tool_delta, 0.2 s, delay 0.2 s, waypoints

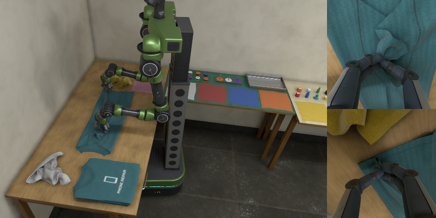R -411 1324 1759, 0 100 0, 91 0 -42, 0, tips 0 -3 141, 12 8 144, -12 7 144. L -362 1315 1277, 0 100 0, -92 0 39, 0, tips 0 6 142, 12 -7 144, -12 -7 144. Base. Camera 2113, 3 65 76, 100 -5 0

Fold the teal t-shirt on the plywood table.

R500500501t500512493i500488494m500488494 L500498507500500500500t500485492i500513494m500513494 B500500500
